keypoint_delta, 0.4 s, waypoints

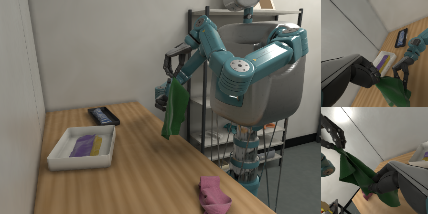R 52 318 1059, 67 14 -73, -74 0 -68, 0, tips 15 40 125, 22 50 125, 4 49 125. L 52 165 1027, -10 99 2, 97 10 -22, 0, tips 13 -43 123, 24 -53 125, 5 -54 125. Base. Camera 532, -1 29 96, 100 2 0

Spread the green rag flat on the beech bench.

R496495502498508498497508499t503529487i497481491m501492495 L497500495500500500501500501t504477490i496514493m500507497 B500501500
